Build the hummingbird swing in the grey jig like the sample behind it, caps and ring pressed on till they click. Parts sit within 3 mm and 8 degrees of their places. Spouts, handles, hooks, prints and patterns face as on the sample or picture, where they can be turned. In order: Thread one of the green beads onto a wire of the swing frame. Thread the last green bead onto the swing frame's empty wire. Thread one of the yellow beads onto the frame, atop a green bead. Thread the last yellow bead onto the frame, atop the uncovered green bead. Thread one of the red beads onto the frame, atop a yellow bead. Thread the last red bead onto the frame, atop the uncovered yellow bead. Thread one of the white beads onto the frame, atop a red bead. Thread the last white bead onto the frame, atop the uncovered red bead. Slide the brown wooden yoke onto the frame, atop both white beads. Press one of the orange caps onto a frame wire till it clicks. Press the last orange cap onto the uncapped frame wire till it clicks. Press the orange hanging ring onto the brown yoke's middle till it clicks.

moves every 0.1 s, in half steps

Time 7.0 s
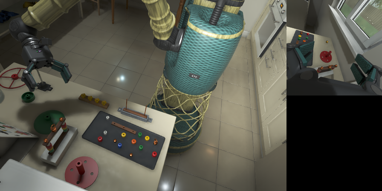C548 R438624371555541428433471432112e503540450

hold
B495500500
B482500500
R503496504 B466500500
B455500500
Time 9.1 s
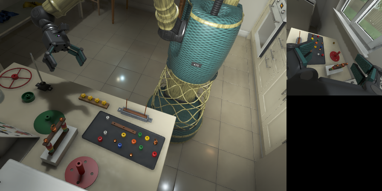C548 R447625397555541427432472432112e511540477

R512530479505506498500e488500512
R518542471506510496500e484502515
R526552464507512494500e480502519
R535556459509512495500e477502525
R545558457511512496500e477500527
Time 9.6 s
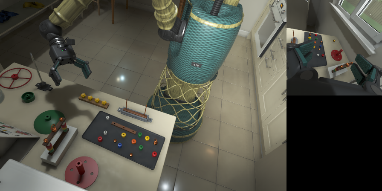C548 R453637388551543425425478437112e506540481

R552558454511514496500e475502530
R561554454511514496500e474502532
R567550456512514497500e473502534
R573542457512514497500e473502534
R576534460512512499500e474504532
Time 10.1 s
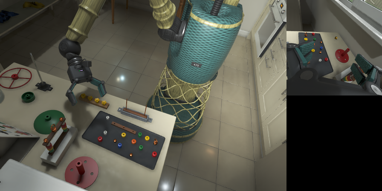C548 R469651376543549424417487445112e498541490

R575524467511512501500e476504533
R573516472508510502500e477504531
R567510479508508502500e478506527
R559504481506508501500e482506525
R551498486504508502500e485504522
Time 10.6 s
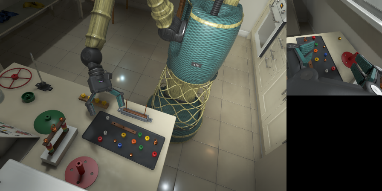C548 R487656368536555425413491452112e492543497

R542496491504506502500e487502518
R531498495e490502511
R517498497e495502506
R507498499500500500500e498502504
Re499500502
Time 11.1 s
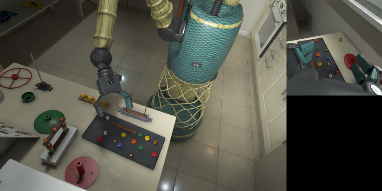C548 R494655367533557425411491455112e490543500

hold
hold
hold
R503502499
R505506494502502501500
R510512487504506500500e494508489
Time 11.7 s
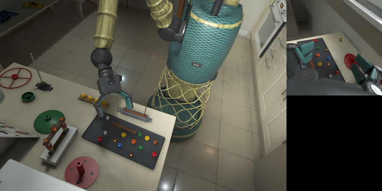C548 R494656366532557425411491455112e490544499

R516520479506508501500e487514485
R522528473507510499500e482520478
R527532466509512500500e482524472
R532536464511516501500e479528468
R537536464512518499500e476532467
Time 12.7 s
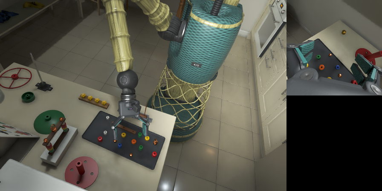C548 R511674350510571430401499485112e479560482

R536522484512528499500e469552468
R532518488512526497500e471550469
R528512493512526499500e473548472
R525508498510524498500e476546476
R521506503507522499500e477544478
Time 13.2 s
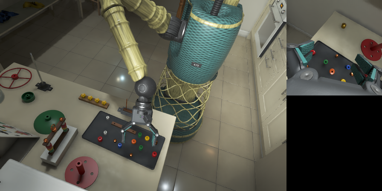C548 R519678347494578438400501510112e472572474

R515502505507522499500e480538482
R512500503507518499500e485534484
R509498504505514498500e488528488
R506498505504512500500e488522492
R505498504502508501500e494514495
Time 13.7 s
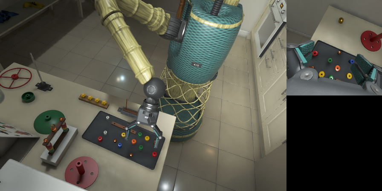C548 R522678349485582444403500526112e467581471

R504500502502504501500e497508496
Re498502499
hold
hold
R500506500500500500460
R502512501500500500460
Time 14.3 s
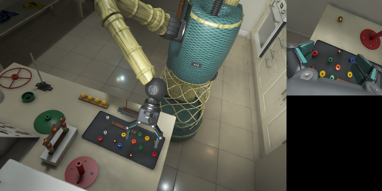C548 R522679349484582445404500527110e467582470

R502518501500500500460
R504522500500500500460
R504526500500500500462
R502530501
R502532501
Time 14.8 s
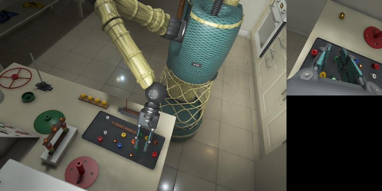C548 R523685349484582445404500527031e467584467

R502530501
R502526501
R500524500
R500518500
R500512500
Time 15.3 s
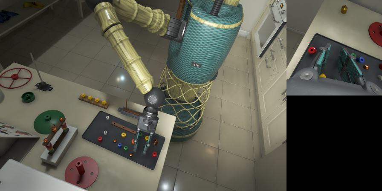C548 R523692349484582445404500527031e467588465

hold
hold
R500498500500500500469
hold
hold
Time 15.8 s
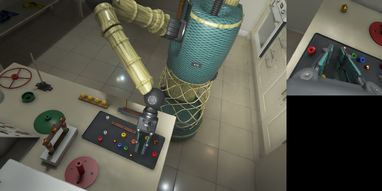C548 R523693349484582445404500527007e467588464

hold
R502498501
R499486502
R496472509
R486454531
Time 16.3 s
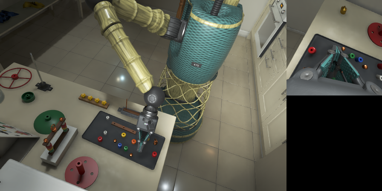C548 R523690350484582445404500527000e466586466

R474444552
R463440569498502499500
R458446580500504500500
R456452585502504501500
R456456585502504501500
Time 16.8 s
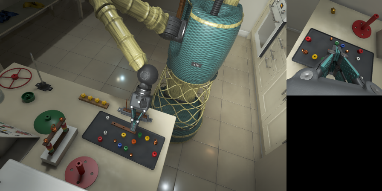C548 R513675368483582445404500529000e457583491

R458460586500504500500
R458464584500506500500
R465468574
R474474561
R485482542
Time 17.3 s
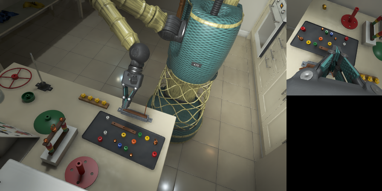C548 R503666389482581445405501532000e448588517

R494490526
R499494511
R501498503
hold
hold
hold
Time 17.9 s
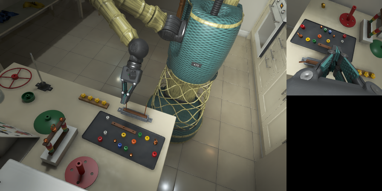C548 R502664392481582445405500532000e447589521

R502504486500496500500
R505510467500490500531
R507518443500478500500
R510522427500468500500
R510526423500464500500e501512445
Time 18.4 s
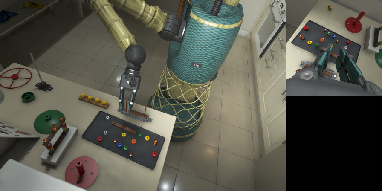C548 R503668381490582444402500518032e448588513

R511526425498462499500
R511524430498460499500
R510524432497460501500
R509526429497462501500
R510528427498462499500
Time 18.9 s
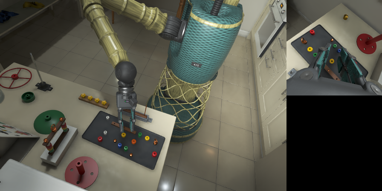C548 R506675362510582444401500483031e449593498

R509528429498464499500
R508530435498470499500
R507524452498480499500
R505516471497488501500
R503506488
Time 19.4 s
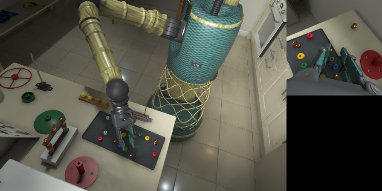C548 R508682347523582447408500460031e450601485

hold
hold
hold
hold
R500512500
R500524500
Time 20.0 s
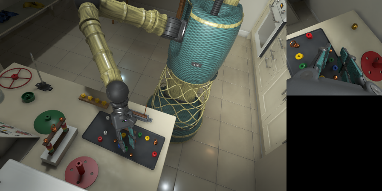C548 R508684347523581447408500460031e450601484

R500536500
R500538500
R503530499
R503518499
hold
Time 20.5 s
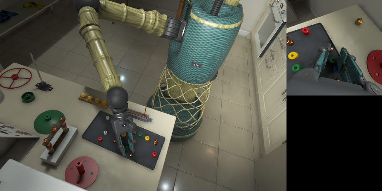C548 R508692347523581447408500460031e450604482

hold
R500500500500500500469
hold
hold
hold
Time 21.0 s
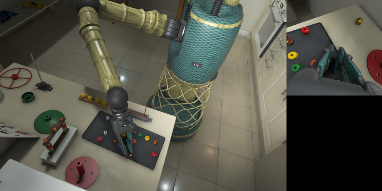C548 R508692347523581447408500460017e450604482

R501496503
R500486504
R499474511
R497456530500502500500
R495444548500506500500
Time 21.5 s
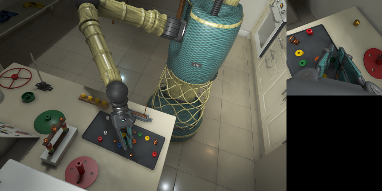C548 R507685351522581446408500461016e449602487

R494446559500516500500
R492456560503528499500
R493466557503534499500
R493470552502536501500
R492474549502536501500
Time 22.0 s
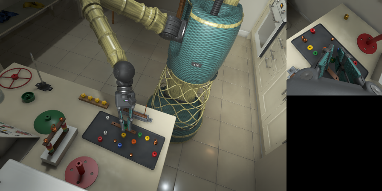C548 R505674367507581442401500487016e448593502

R493476548502536501500e501480536
R494476550500536500500
R493478552500536500500
R494478555502536501500
R493476557502534501500
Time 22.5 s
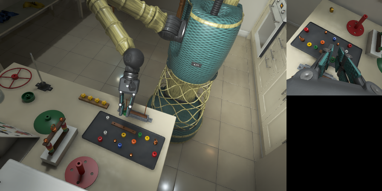C548 R503668381489581443402500520016e448589512

R494474559502528501500
R495476557502520501500
R498482541502512501500
R502488525
hold
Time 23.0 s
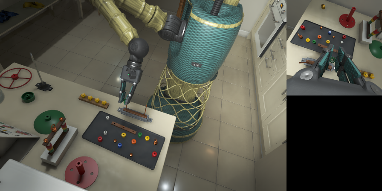C548 R502663392481581445405500532016e448588521

R501498503
hold
hold
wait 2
R503500508
R503500517
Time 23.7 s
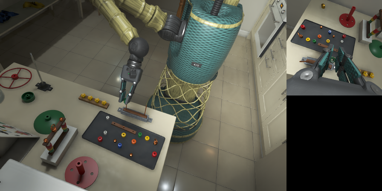C548 R502663393481581445405500532016e447588522

R506500525
R507502528
R506502525
R504502520
R503504512
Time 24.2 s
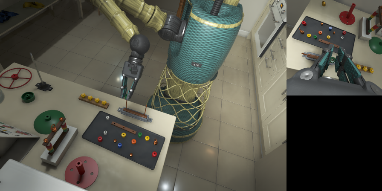C548 R503664399481581445405500532016e446591527

R502504505
R501506503
R502508501
R502510501
R502510501
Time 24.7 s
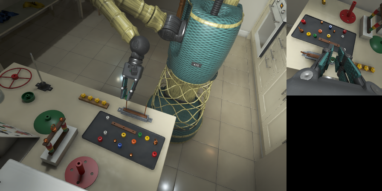C548 R503666400481581445405500532016e446592527

hold
hold
hold
R501500498
R501502498
R500514500
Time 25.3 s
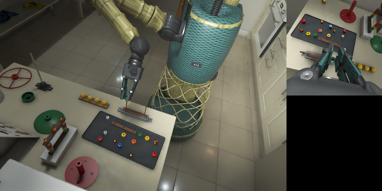C548 R503667400481581445405500532016e445592527

R502528501
R500552500
R500570500
R500570500
R502558501
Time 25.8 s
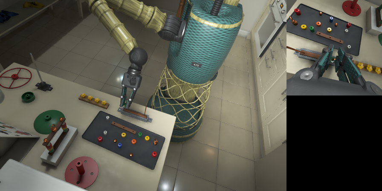C548 R503682400481581445405500532016e444596522

R502538501
R502522501500500500513
R500510500
hold
hold
R501498498
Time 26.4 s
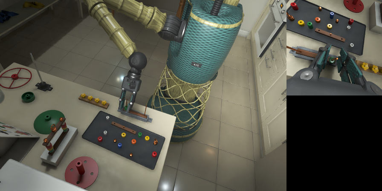C548 R503687400481581445405500532030e443598520

R499492488
R497486472500498500500
R498476448500488500500
R502468430500476500500
R512470428500468500500e513482468
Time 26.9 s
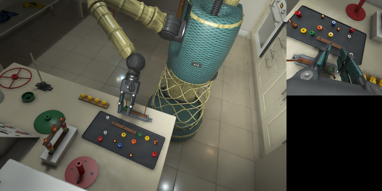C548 R503682390486582444403500524030e446593515

R522478433500464500500e510490465
R532486440500462500500e512488461
R540490443498462499500
R546496449498462499500
R552502451500462500500
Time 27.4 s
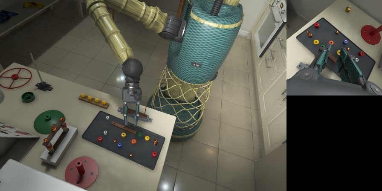C548 R511679374506582443400500490030e449590503

R555508457500466500500
R555512464498470499500
R540514475498478499500
R524514487500488500500
R513508495
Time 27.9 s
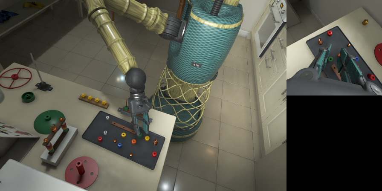C548 R523682365518582446405500468030e453590491

hold
hold
hold
hold
R500512500
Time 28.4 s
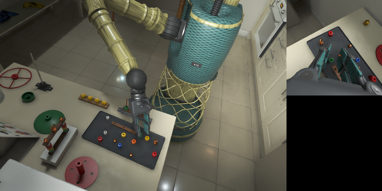C548 R523682365519582446406500467030e453590491

R499524502
R499536502
R502538501
R503530499
R500518500
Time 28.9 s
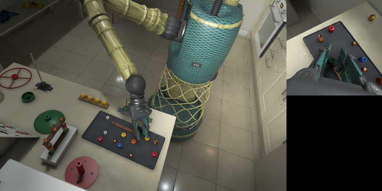C548 R523691365519582446406500467030e453592488

R500508500
hold
hold
R502500501500498500470
hold
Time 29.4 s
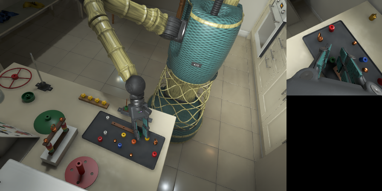C548 R523692365519582446406500467023e452593488

hold
hold
R500498500
R500488500
R501474503500502500500
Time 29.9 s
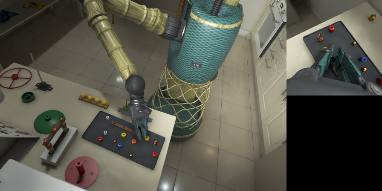C548 R523690365519582446406500467016e452593488

R504454506500508500500
R504440511500514500500
R504442515500522500500
R503452517500530500500
R502462519500534500500
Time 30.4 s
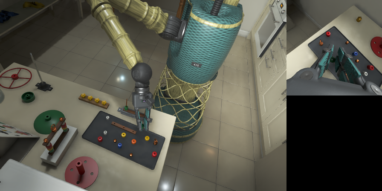C548 R524677369509582443401501485016e455585493

R503466521502534501500
R504468524502534501500
R506470525500534500500
R504472529499534502500e518472504
R504472533502534501500
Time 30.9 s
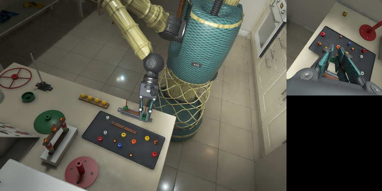C548 R524668376490582443401500517016e460576495

R507472536502530501500
R508474539500526500500
R507480532500516500500
R506488520
R503496508
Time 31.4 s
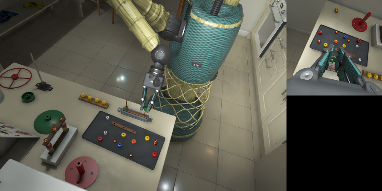C548 R526663384482582445405500532016e463570499

R501498503
hold
hold
hold
R503500508
R503500517
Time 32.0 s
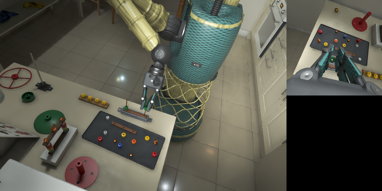C548 R526663385482582446405500532016e463570500

R503500526
R504500529
R503502526
R504504520
R503502512
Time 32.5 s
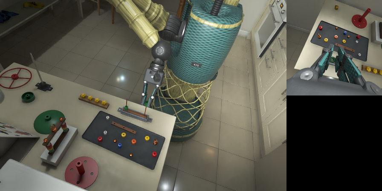C548 R527664391482582445405500532016e461571504

R502502505502500501500
R501504503
R502508501
R502510501
R502512501
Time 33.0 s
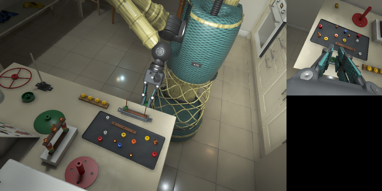C548 R527666392481582446405500532016e461571503

hold
hold
hold
R500512500
R500530500
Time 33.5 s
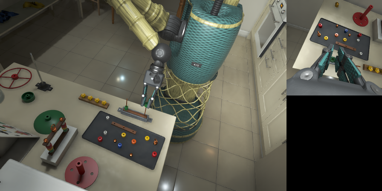C548 R527668392481582446405500532016e461571503

R501554498
R500570500
R500570500
R500558500
R502538501
